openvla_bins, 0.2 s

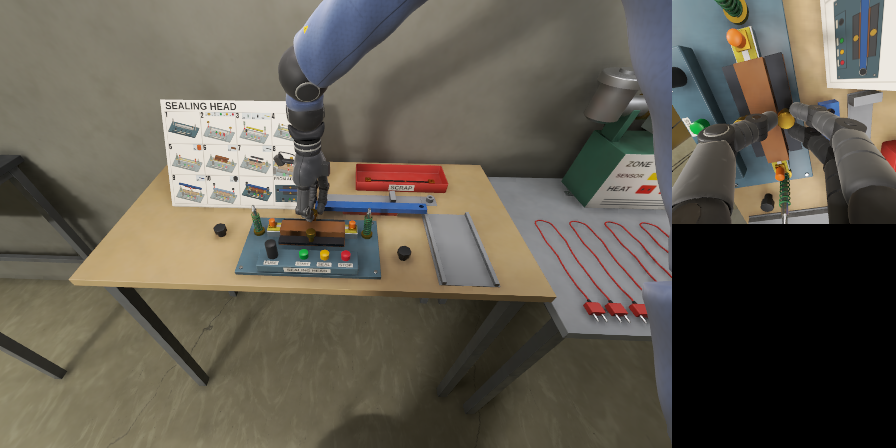R -62 -36 767, 0 73 69, 32 -65 69, 13, tips 0 -19 176, 15 17 178, -15 16 178. Base. Head -4 43. Camera 572, 0 -72 -69

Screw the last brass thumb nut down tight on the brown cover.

128 130 130 128 128 128 1 128 128 128 128 128 128 128 128 128 128 128 128 128 128
